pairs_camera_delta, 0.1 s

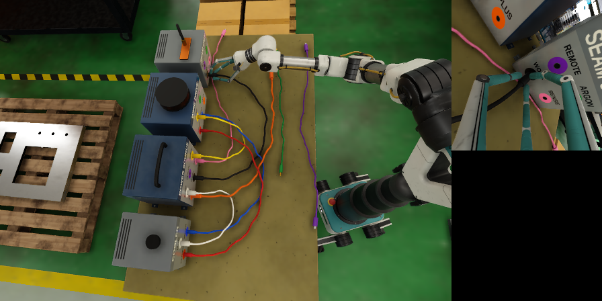R -59 -366 1232, -78 19 60, -27 -96 -6, 22, tips 0 -19 199, 13 6 197, -18 9 198. Base. Camera 1089, -12 -32 -94

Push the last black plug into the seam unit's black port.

position x=+0 y=+0 z=+0 grip=+4 thumb thumb_x=+0 thumb_y=-1 thumb_z=+0 index index_x=+4 index_y=+3 index_z=+1 middle middle_x=+0 middle_y=+1 middle_z=+0 | base forward=+0 left=+0 turn_left=+0.0
